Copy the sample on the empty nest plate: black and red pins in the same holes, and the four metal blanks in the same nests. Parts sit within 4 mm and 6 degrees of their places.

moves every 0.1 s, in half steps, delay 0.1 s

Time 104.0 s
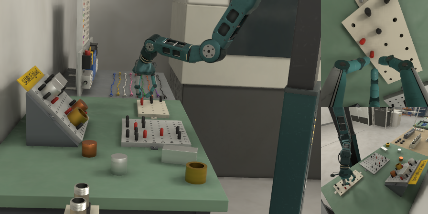C514 R488608736500600499553499415023t500480652i517510652m482510652e555548688

R501536506
R500520498
R500506498
hold
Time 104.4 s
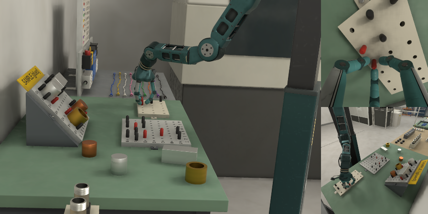C514 R488614737500600500553500415023t500480652i517510652m482510652e554547690

hold
Rt500502500i499499500m502499500
Rt500504500i497498500m504498500
Rt500504500
Rt500504500i497498500m504498500
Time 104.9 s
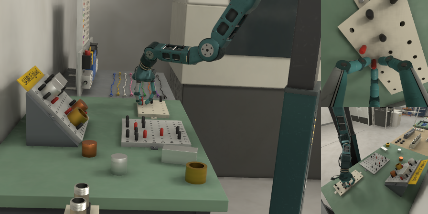C514 R488614738500600500553500415018t500483652i515509652m484509652e554547690

Rt500504500i497498500m504498500
Rt500504500i497498500m504498500
Rt500504500i497498500m504498500
Rt500499500i498499500m501499500
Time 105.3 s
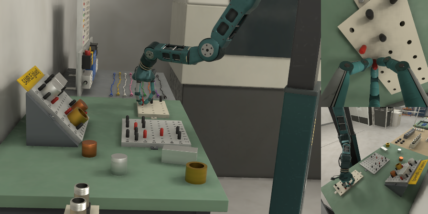C514 R488614738500600500553500415010t500487652i512507652m488507653e554547690

Rt500510495i488493493m513493492
Rt500519488i477487483m524486482
R500498500t500522486i474485479m527485479
R500488500i475486481m525485481
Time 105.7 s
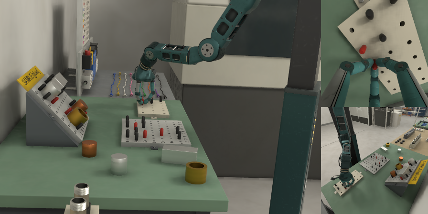C514 R488614737500600500553500415006t500489651i510506651m491505651e554547690

R500474498t500521487i474485480m526485479
R500456498t500522486i473484478m527484478
R501442490500498500500
R499446458500494500500
